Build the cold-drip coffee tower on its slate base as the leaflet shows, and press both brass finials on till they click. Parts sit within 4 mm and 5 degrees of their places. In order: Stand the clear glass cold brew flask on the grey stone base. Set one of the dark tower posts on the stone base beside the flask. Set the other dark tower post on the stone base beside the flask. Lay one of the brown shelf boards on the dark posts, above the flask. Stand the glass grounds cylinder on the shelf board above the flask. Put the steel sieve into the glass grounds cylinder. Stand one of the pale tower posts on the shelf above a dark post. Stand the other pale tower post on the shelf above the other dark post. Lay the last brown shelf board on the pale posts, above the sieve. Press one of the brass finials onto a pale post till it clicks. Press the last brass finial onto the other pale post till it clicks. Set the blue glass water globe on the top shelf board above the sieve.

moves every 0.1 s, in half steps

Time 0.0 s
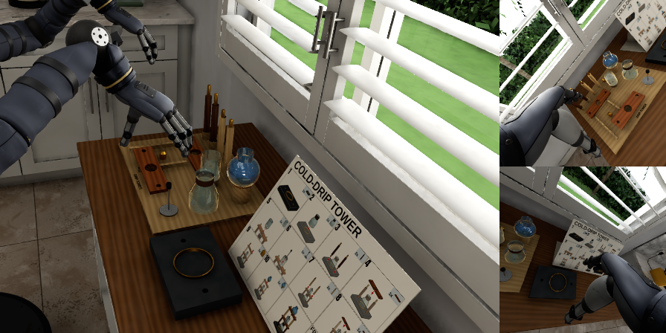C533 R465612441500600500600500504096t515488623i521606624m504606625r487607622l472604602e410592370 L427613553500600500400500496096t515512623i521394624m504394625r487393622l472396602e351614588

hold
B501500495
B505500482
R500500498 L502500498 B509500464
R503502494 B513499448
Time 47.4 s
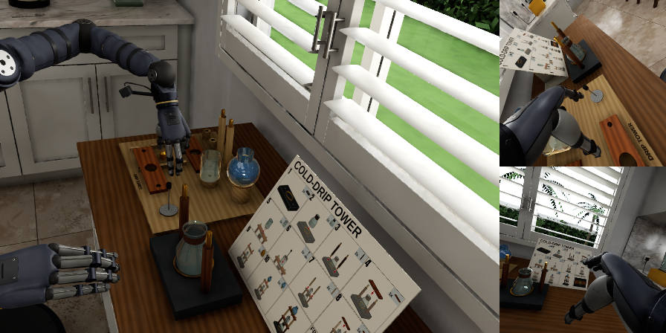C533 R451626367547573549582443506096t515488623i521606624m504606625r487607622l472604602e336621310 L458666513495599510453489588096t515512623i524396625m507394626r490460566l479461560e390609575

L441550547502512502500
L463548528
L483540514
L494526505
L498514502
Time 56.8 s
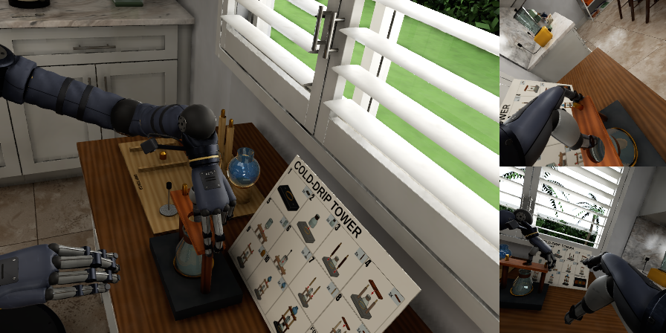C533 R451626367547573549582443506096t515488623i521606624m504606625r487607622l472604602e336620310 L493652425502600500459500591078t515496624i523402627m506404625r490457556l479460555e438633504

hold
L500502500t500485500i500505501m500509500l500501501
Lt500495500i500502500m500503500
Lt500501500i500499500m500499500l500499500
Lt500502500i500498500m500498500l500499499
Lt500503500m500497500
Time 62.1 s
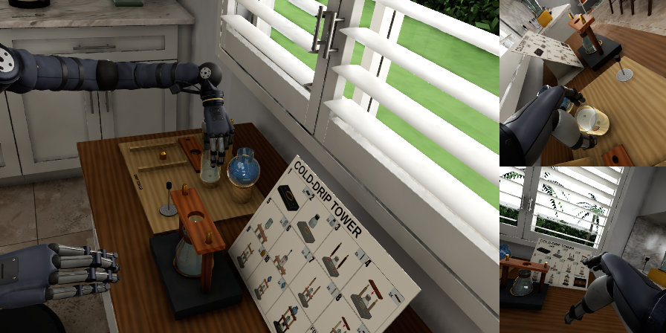C533 R451626367547573549582443506096t515488623i521606624m504606625r487607622l472604602e336620310 L489669526500600500462500593070t515494624i524409626m506410625r490460566l478461560e406633562

L500514500t500495500i500504500m500505500
L500508500t500495500i500504500m500505500
Lt500495500i500504500m500505500
Lt500496500i500504500m500505500
Lt500496500i500504500m500505500
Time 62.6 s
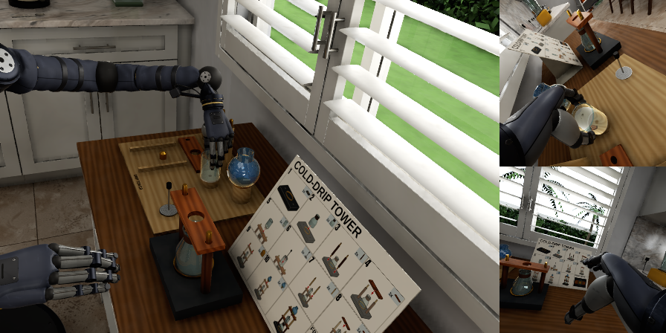C533 R451626367547573549582443506096t515488623i521606624m504606625r487607622l472604602e336620310 L489671526500600500462500593056t515488624i524415626m506418625r490460566l478461560e406633562

Lt500501500i500504500m500501500
Li500505500
Li500505500
Lt500497500i500501500m500501500
Lt501489499i499503499m500504499r500500498l501499499
Lt501482498i499506499m500507498r500500497l501500497
Lt501482498i499508499m500508498r500500497l501500497
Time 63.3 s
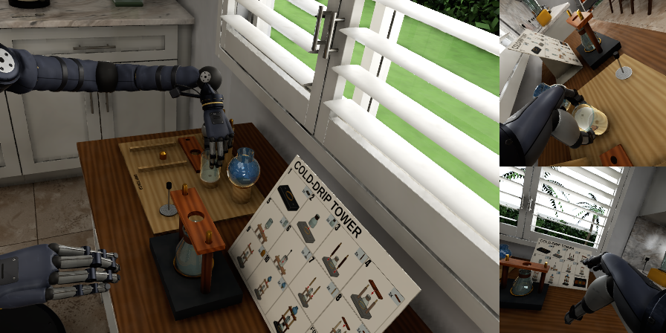C533 R451626367547573549582443506096t515488623i521606624m504606625r487607622l472604602e336620310 L489671526500600500462500593052t515486624i524419625m506420625r490460564l479461558e406633562

Lt501482498i499510499m500509499r500500497l501500497
L498492500r500500497
L498484500r500500497l500500498
L500470500r500500497l500500498
L500460498
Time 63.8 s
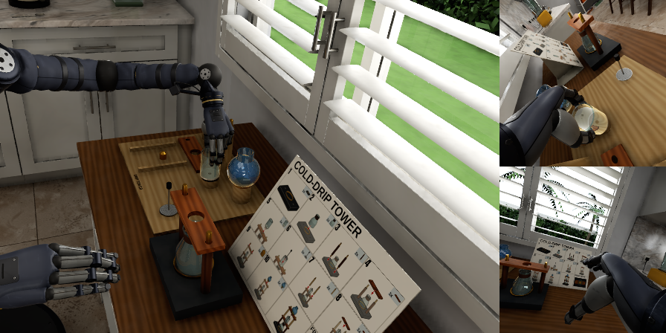C533 R451626367547573549582443506096t515488623i521606624m504606625r487607622l472604602e336620310 L489668526500600500462500593051t515486624i524420625m506420625r491460560l479461554e406632562

L500460498r500499498l500499498
L500468500
L500480500
L500490500t500482497r499499499l500499499
L500496500
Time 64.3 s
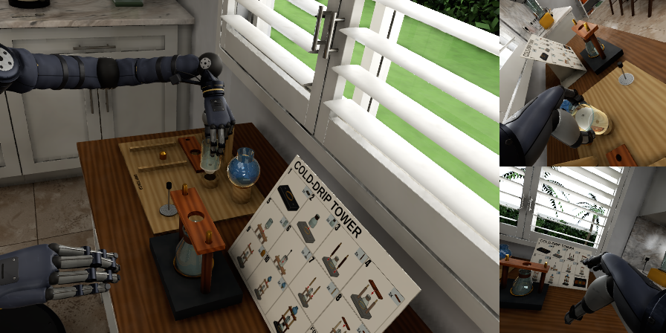C533 R451626367547573549582443506096t515488623i521606624m504606625r487607622l472604602e336620310 L489661526500600500462500593051t515486624i524420625m506420625r490459558l479459552e407630562

hold
Lm500509498r500499499l500499499
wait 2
L499482490
L497466476
L499452454500498500500
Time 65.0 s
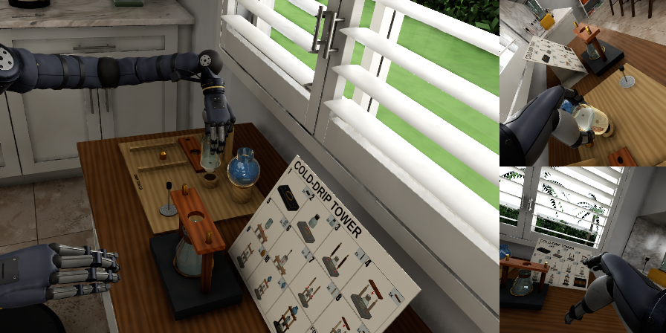C533 R451626367547573549582443506096t515488623i521606624m504606625r487607622l472604602e336620310 L489658524500600500462500593051t515486624i524420625m506420625r490458556l478458551e408630561

L499448434500496500500e519490488
L499444418500496498500
L498444408500496498500
L498446404500494500500
L498448404500494500500
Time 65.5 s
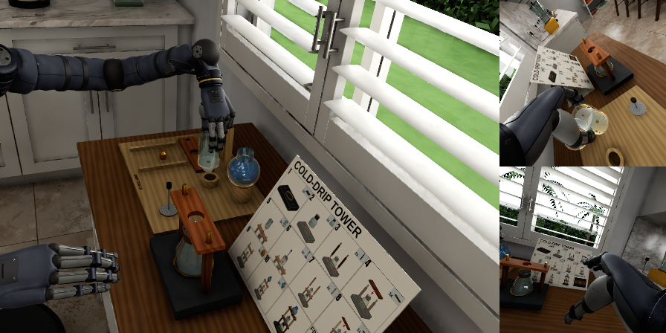C533 R451626367547573549582443506096t515488623i521606624m504606625r487607622l472604602e336620310 L488644502500600500458500591051t515486624i524420625m506420625r490458556l478458551e416628555

L497448402500492498500
L497448402500492498500
L498448404500494498500
L498450404500494498500
L497450402500492498500
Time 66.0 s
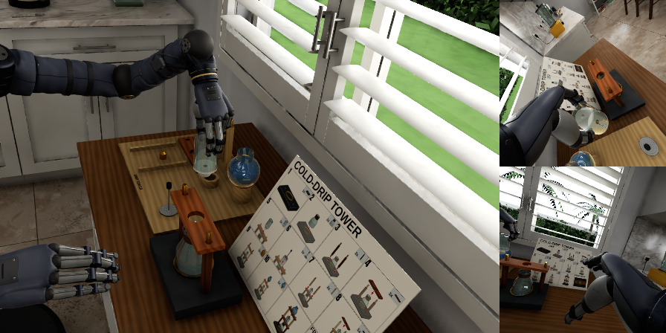C533 R451626367547573549582443506096t515488623i521606624m504606625r487607622l472604602e336620310 L488630476502600501453500588051t515486624i524420625m506420625r490458556l478458551e428626540

L497448402
L495450402500494500500
L497456402500494500500
L497470400498494498500
L497488402498496498500
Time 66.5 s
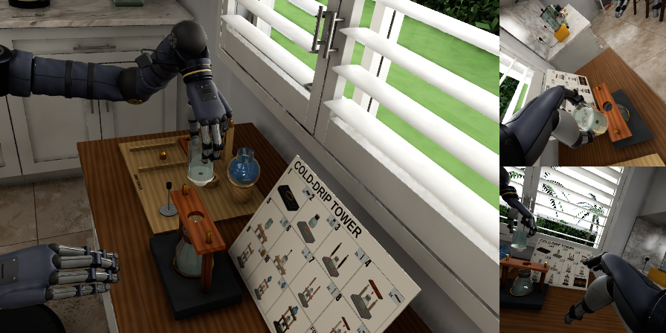C533 R451626367547573549582443506096t515488623i521606624m504606625r487607622l472604602e336620310 L487619450502600501447500585051t515486624i524420625m506420625r490458556l478458551e438619521

L498518422
L499540450
L500544478
L499530494e497514506
L500516500e499502508
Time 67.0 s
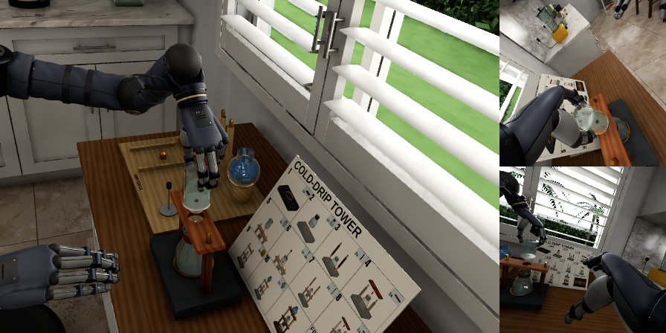C533 R451627367547573549582443506096t515488623i521606624m504606625r487607622l472604602e336621310 L487627437502600500447501585051t515486624i524420625m506420625r490458556l478458551e439623514

L500506500e499500506
L500500500500500500500
L498500500
hold
hold
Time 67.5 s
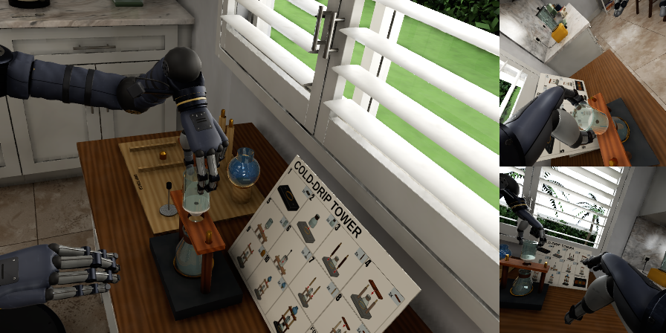C533 R451626367547573549582443506096t515488623i521606624m504606625r487607622l472604602e336621310 L487628437502600501447501585051t515486624i524420625m506420625r490458556l478458551e439623514

hold
L500504500t502482497i500509499m499509498r500499499
L500508502502500500500
L500510502
L500512500
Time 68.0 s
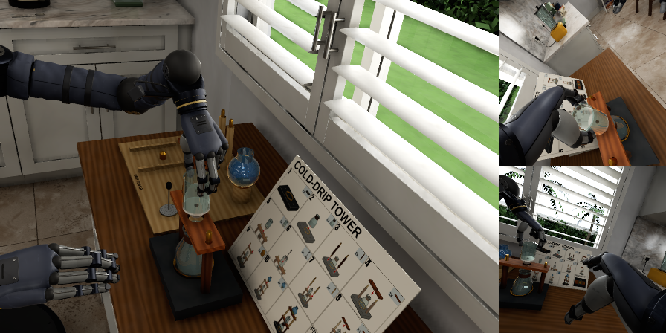C533 R451626367547573549582443506096t515488623i521606624m504606625r487607622l472604602e336621310 L487630438502600501447500585051t515486624i524420625m506420625r490457556l478458551e439623515

L500520500
L500526500
L500526500
L500520500
L498512502
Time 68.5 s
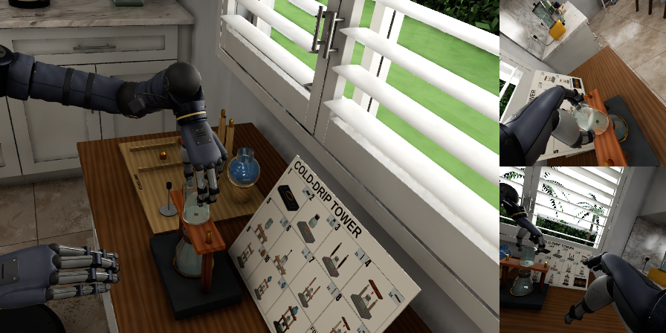C533 R451626367547573549582443506096t515488623i521606624m504606625r487607622l472604602e336621310 L487636437502600501447500585051t515486624i524420625m506420625r490457556l478458551e438627516

hold
L500502500500500502500
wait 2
Lt500487499i499507500m500507499
Lt500495500i500502500m500502500
Lt500501500i500499500m500499500
Lt500502500i500498500m500498500
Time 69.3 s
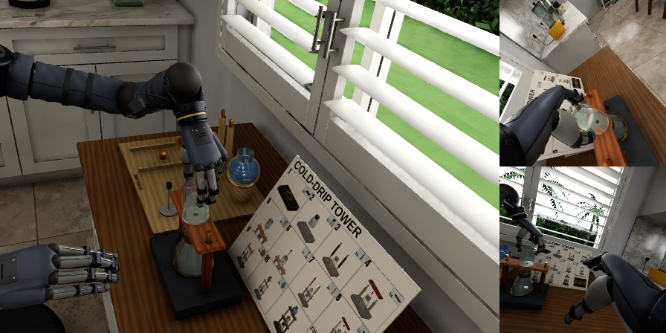C533 R451626367547573549582443506096t515488623i521606624m504606625r487607622l472604602e336621310 L487636437502600501447500585053t515487624i524419625m506419625r490457556l478458551e438627516

Lt500503500i500497500m500497500
Lt500504500i500496500m500496500
Lt500509500i500491500m500491500r500501504l501502502
Li500493500l500501503
Lt500505500r500502506l500502506
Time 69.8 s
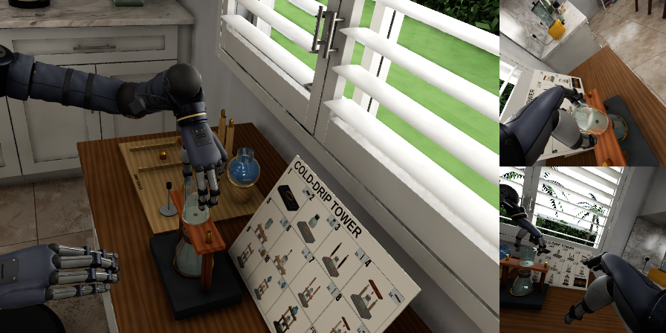C533 R451626367547573549582443506096t515488623i521606624m504606625r487607622l472604602e336621310 L487636437502600502447499585071t515496625i524410626m506410625r490458559l478459553e438627516

Lr500501504l500501504
hold
L500492500r500500502l501500502
L498482500r500500502
L498472500r500500502l500500502
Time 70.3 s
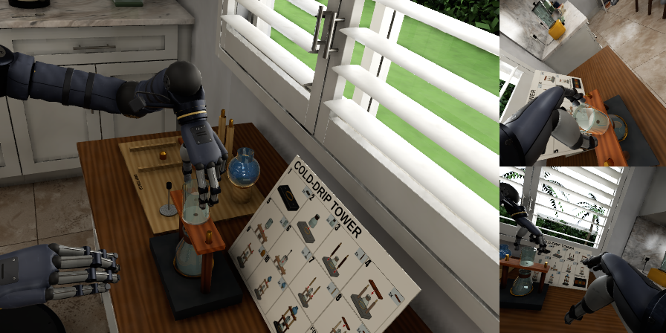C533 R451626367547573549582443506096t515488623i521606624m504606625r487607622l472604602e336621310 L487634438502600502447499585074t515498624i524409626m506409625r490459564l479461558e438626515

L500466500r500500502
L500466500
L500472500l501500501
L500482500
hold
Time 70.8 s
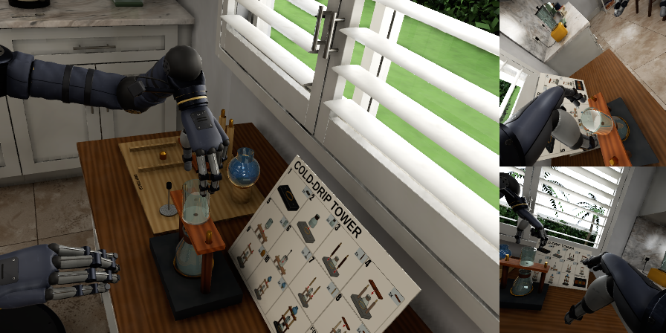C533 R451626367547573549582443506096t515488623i521606624m504606625r487607622l472604602e336621310 L487627438502600501447500585074t515498624i524409626m506409625r490459566l479461560e439622514

hold
hold
L497486508t500492500i500508500m501508500
L492472519t500488500i500511500m501512500
L481478544t500489500i500511500m500512500
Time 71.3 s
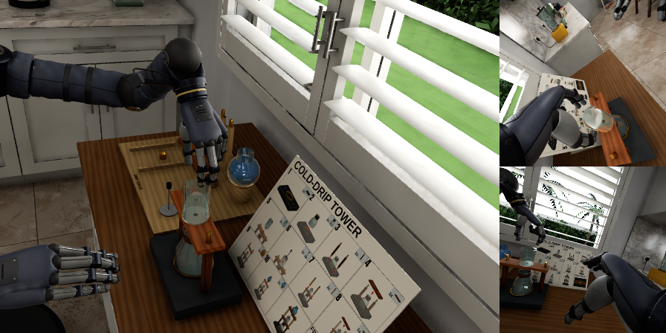C533 R451626367547573549582443506096t515488623i521606624m504606625r487607622l472604602e336621310 L486623440502600501447500585056t515489625i524418626m507418625r490459566l479461560e439621515

L469496570t500490500i500511500m500511500
L463518586t500492500i500505500m500505500
L460532593498500502500t500498500i500504500m500504500
L460540593t500497500
L461544589t500497499i499504499m500503499l500500499
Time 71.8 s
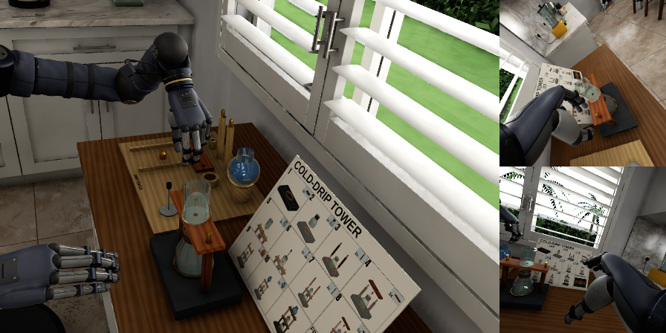C533 R451626367547573549582443506096t515488623i521606624m504606625r487607622l472604602e336621310 L476630464501600501447500585039t515481625i524427626m506427625r490459566l479461560e430627536

L461548587500500502500t500498500i500501500m500501500l500501500
L463552586m500499500
L465560582498500502500
L468566574
L472572559
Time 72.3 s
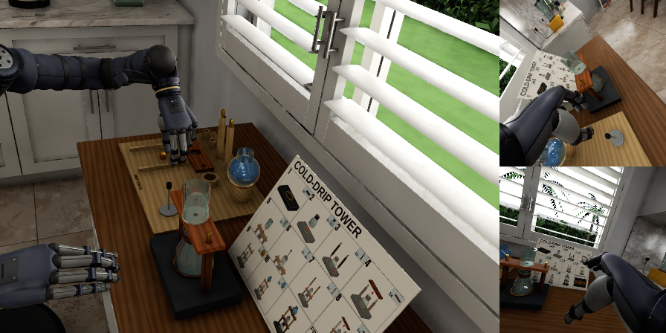C533 R451626367547573549582443506096t515488623i521606624m504606625r487607622l472604602e336621310 L467646485501600500446501584038t515480625i524427626m506427625r490459566l479461560e410630560

L481574544
L489562525
L495544511l500499500
L498524502
L500512502
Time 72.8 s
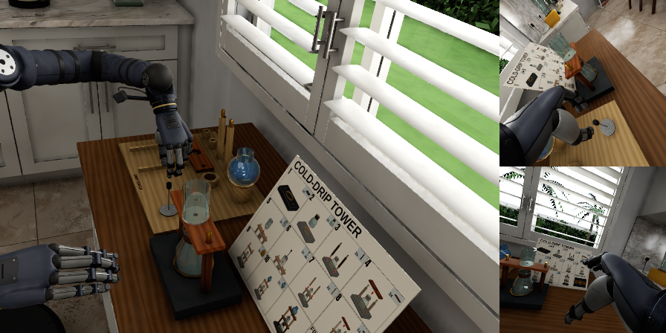C533 R451626367547573549582443506096t515488623i521606624m504606625r487607622l472604602e336621310 L464658490500600500447500585038t515480625i524427626m506426625r490459566l479461560e400628568

hold
hold
hold
L500526500t500494500i500506500m500505500
L500550500
L500554502t500495500i500506500m500505500e494506501
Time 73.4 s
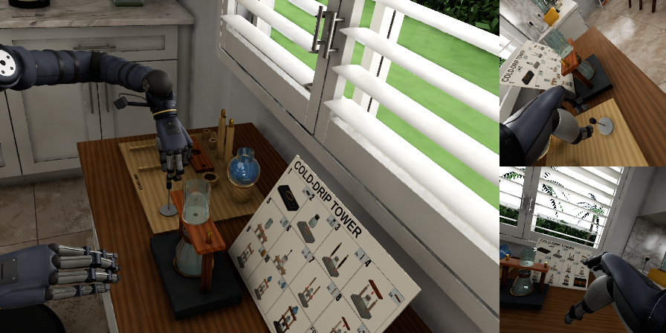C533 R451626367547573549582443506096t515488623i521606624m504606625r487607622l472604602e336621310 L464664490500600500447500584029t515475625i524432626m506430625r490459566l479461560e399628568

L500546502t500495500i500506500m500505500e496504500
L500534500t500495500i500506500m500505500e496504500
L500522500500500500500t500495500i500506500m500505500e500504498
L500510500t500495500i500506500m500505500
Lt500495500i500506500m500505500
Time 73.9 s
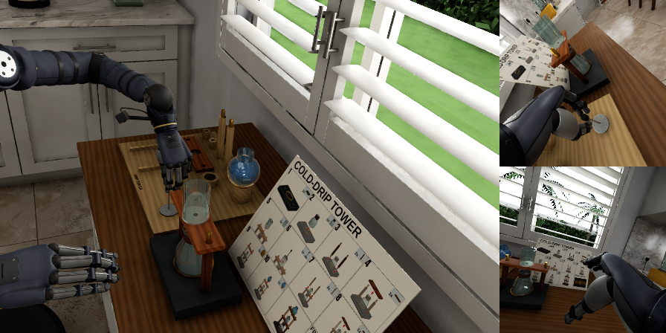C533 R451626367547573549582443506096t515488623i521606624m504606625r487607622l472604602e336621310 L464672490500600500447500585014t515468625i524441626m506438625r490459566l479461560e398630568

Lt500495500i500507500m500505500
Lt500495500i499507500m500505500
Lt500500499i499501499m500505500
Lt500496498i499505498m500501499
Lt501490497i499506498m500502498r500500499l500500499
